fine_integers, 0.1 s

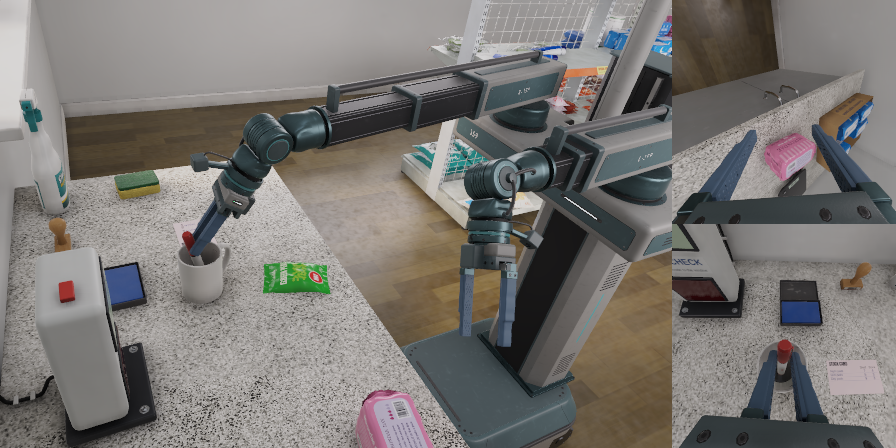R 920 -27 1017, 54 -5 -84, -10 -100 0, 19. L 564 346 1035, 28 58 -77, 2 79 61, 80. Camera 1044 694 1589, -40 -71 -58, -90 43 10
92043,-2748,101718,29851,-1482,8749,1875,56439,34601,103540,1501,27275,9184,8000

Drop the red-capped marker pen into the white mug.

92112,-2739,101663,29855,-1491,8728,3575,56453,34600,103553,1501,27272,9192,8000
